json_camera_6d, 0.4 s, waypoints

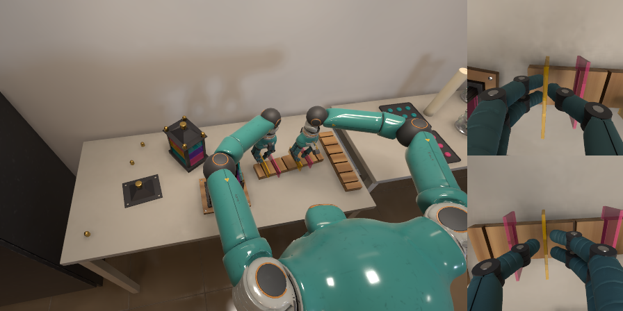R 285 2 1087, -4 60 80, -94 24 -22, 12, tips 0 -15 146, 12 14 146, -12 14 146. L 121 8 1086, -4 60 80, 94 -24 23, 0, tips 0 9 146, 12 -8 146, -12 -8 147. Base. Camera 953, 3 -59 -80
{"right": {"position": [0.285, 0.002, 1.087], "rotation": [0.327, 0.761, -0.560, -0.944, 0.241, -0.224], "gripper": 0.012, "thumb": [0.000, -0.015, 0.146], "index": [0.012, 0.014, 0.146], "middle": [-0.012, 0.014, 0.146]}, "left": {"position": [0.121, 0.008, 1.086], "rotation": [-0.329, -0.766, 0.552, 0.944, -0.243, 0.226], "gripper": 0.000, "thumb": [0.000, 0.009, 0.146], "index": [0.012, -0.008, 0.146], "middle": [-0.012, -0.008, 0.147]}, "base": [0.000, 0.000, 0.000]}

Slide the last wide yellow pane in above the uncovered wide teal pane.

{"right": {"position": [0.285, 0.002, 1.087], "rotation": [0.327, 0.761, -0.560, -0.944, 0.241, -0.224], "gripper": 0.012, "thumb": [0.000, -0.016, 0.146], "index": [0.012, 0.014, 0.147], "middle": [-0.012, 0.014, 0.146]}, "left": {"position": [0.122, -0.048, 1.010], "rotation": [-0.330, -0.765, 0.553, 0.943, -0.243, 0.226], "gripper": 0.000, "thumb": [0.000, -0.020, 0.128], "index": [0.012, 0.014, 0.134], "middle": [-0.012, 0.013, 0.134]}, "base": [0.000, 0.000, 0.000]}
